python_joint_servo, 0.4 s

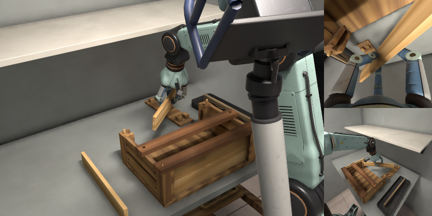R joints 5 -3 96 -7 57 -26, 489 -67 155, 28 -14 -95, 89 42 20, 32, tips 0 -6 145, 29 17 146, -28 17 147. Torso joints 69. Base. Camera -233 678 687, 63 -61 -48, -71 -70 -4
arm.servo_j([0.086, -0.058, 1.676, -0.117, 0.999, -0.448])
arm.gripper.move(0.032)
arm.move_thumb(0.000, -0.006, 0.145)
arm.move_index(0.029, 0.017, 0.146)
arm.move_middle(-0.028, 0.017, 0.147)
torso.move(0.069)
base.move(0.000, 0.000, 0.000)

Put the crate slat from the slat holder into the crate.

arm.servo_j([-0.065, -0.040, 1.589, -0.230, 1.248, 0.140])
arm.gripper.move(0.018)
arm.move_thumb(0.000, 0.003, 0.140)
arm.move_index(0.026, 0.010, 0.145)
arm.move_middle(-0.024, 0.010, 0.145)
